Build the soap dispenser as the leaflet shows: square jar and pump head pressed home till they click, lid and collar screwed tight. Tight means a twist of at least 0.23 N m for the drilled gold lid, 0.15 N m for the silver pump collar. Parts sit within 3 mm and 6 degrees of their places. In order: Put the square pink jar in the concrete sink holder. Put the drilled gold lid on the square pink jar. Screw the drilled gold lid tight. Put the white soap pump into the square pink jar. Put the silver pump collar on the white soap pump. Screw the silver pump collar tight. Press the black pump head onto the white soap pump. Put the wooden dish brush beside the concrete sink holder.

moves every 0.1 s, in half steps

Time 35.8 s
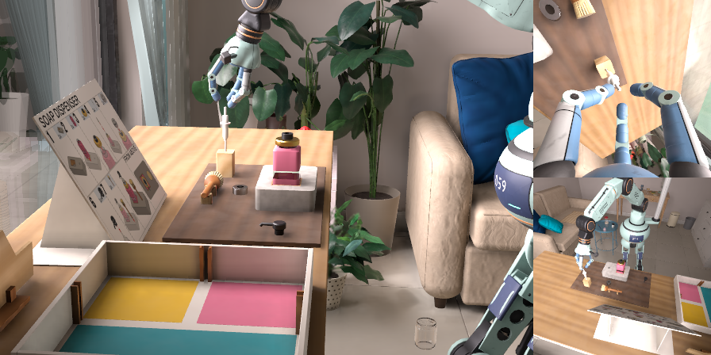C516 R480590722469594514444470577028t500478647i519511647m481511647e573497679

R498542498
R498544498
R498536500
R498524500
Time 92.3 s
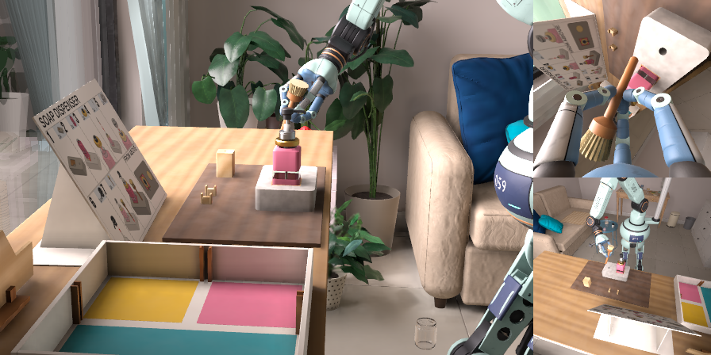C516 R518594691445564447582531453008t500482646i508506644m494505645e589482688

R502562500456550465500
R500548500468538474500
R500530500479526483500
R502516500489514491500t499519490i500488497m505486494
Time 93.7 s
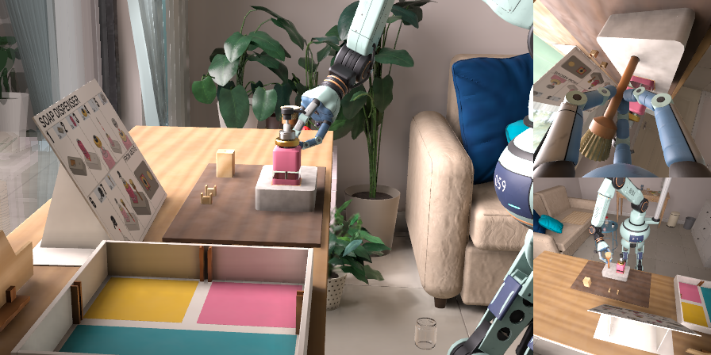C516 R518608690443563447569502428008t500482646i508506644m494506645e584492693

R500526498
R500530500
R500530500
R500528500
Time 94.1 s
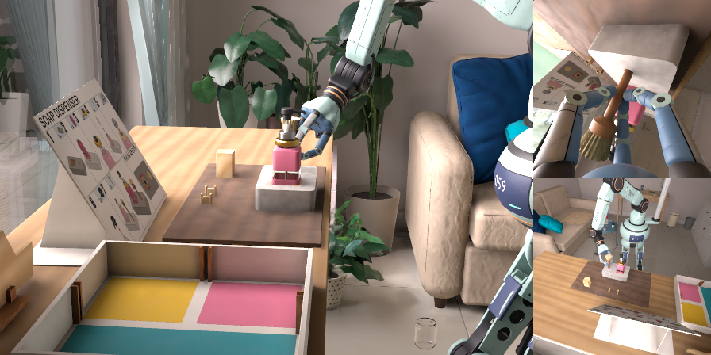C516 R519614690443563447569502428008t500482646i508506644m494506645e581496694

R500516500
R500506500
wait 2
Rt500509496i500496499m502495498
Rt500499500i499500500m501500500
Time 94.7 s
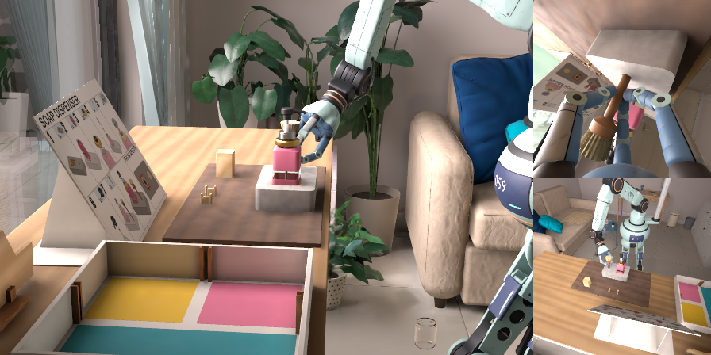C516 R518615690443563447569502428009t500482646i508506644m494506645e580498695

Rt500498500i502501500m498501500
Rt500496500i504502500m496502500
Rt500493500i509504501m488505500
Ri509504502m487505501
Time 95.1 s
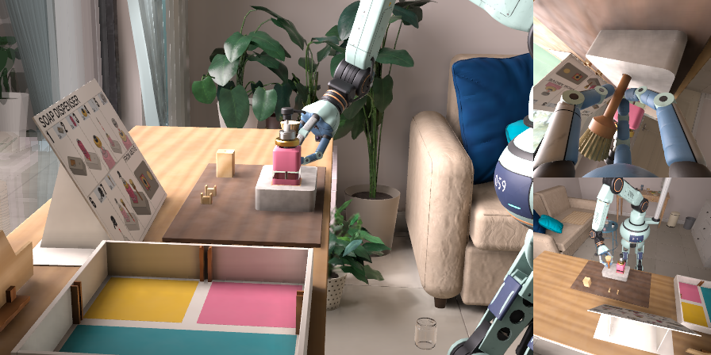C516 R518615690443563447569502428018t500477647i511508644m489508645e581498695

Rt500499500i508503502m490504501
Ri505502502
Ri504501501m498500501
Ri502501501
hold
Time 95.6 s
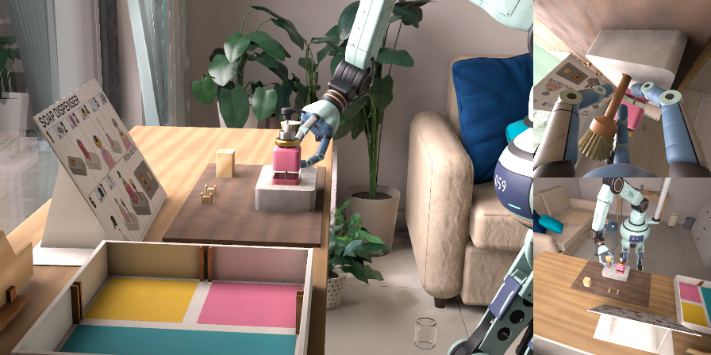C516 R518615690443563447569502428032t500476647i520512646m479512647e581498695

hold
R515500515
R532500530t500494500i505503500m495503500
R541494539t500486500i513507500m488507500
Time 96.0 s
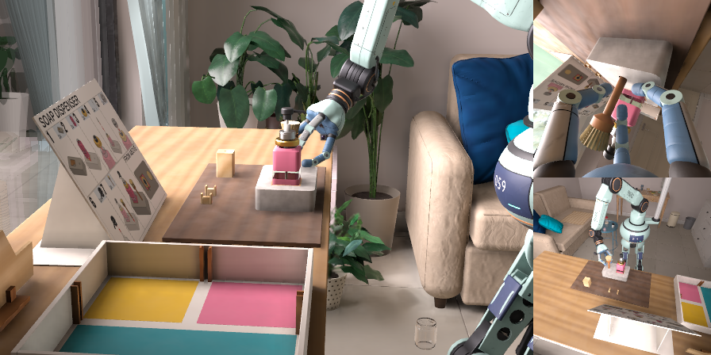C516 R523615694443563447569502428037t500473647i522513647m477513647e582498697

R545484543i512507500
R541460539
R538434535
R532422530
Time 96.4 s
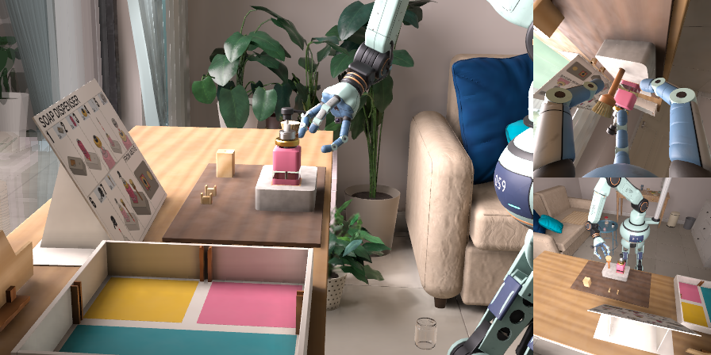C516 R531607702443563447569502428059t500462647i533519647m468518647e590491700

R528424526
R521442519
R515460513
R508480507
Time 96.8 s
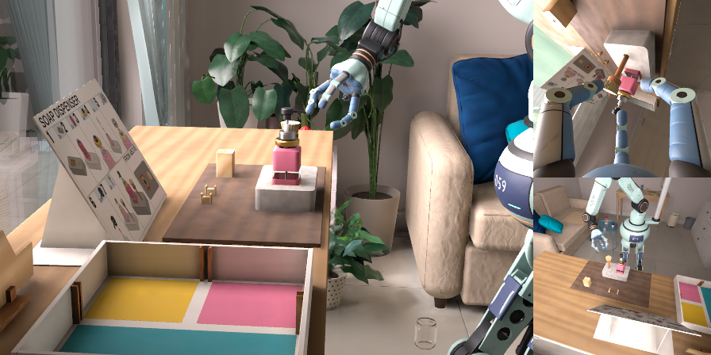C516 R536594706443563447569502428060t500462647i533519647m467519647e597482698

hold
hold
hold
hold
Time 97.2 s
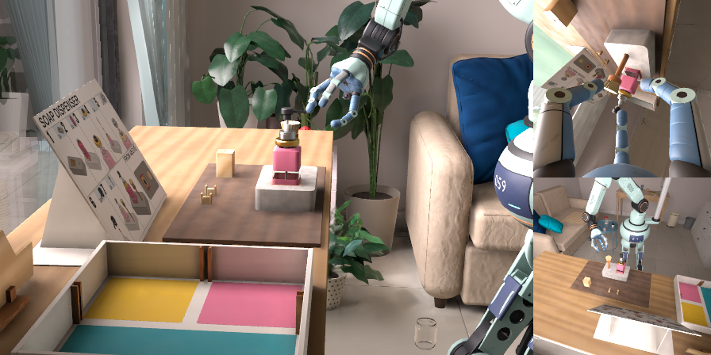C516 R536593706443563447569502428060t500462647i533519647m467519647e598482698

hold
hold
hold
hold
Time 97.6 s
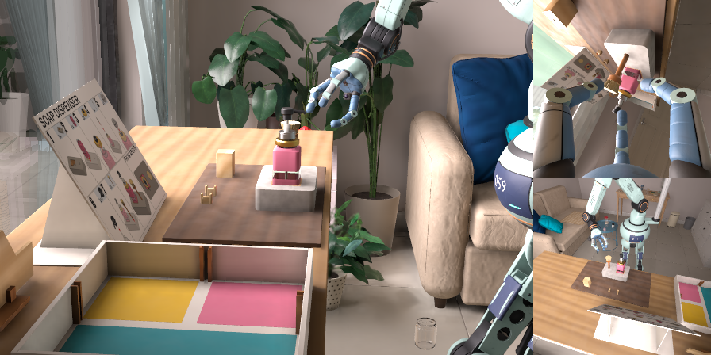C516 R536593706443563447569502428060t500462647i533519647m467519647e598482698

done
